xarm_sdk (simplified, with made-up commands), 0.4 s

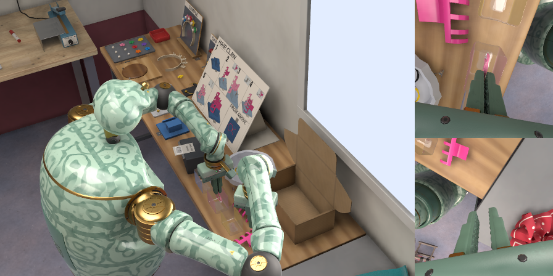R 350 -287 223, -1 0 -100, 62 -79 -1, 16. L 399 19 83, 0 1 -100, -99 12 0, 3. Base. Camera -261 -1221 1479, 35 68 -64, 85 -51 -8
right.set_servo_cartesian([350.5, -286.6, 223.4, -179.5, 0.2, 38.1])
right.set_gripper_position(122)
left.set_servo_cartesian([399.5, 18.9, 82.6, 179.8, 0.7, -97.0])
left.set_gripper_position(24)
base.move(0.0, 0.0, 0.0)

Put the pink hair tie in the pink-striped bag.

right.set_servo_cartesian([350.3, -286.7, 223.4, -179.5, 0.1, 38.1])
left.set_servo_cartesian([398.6, 18.6, 47.5, 180.0, 0.6, -96.9])
left.set_gripper_position(33)
